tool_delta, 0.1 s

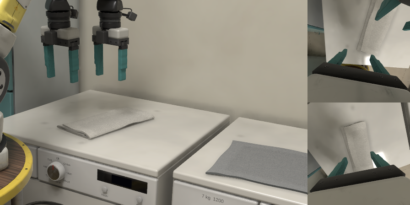R -119 297 1386, 3 100 3, 78 0 -63, 85. L -256 296 1324, 4 100 6, 82 0 -57, 85. Camera 458, 1 27 96, 100 -5 0

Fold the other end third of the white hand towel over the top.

R475513489500493499500 L495495490500498501500
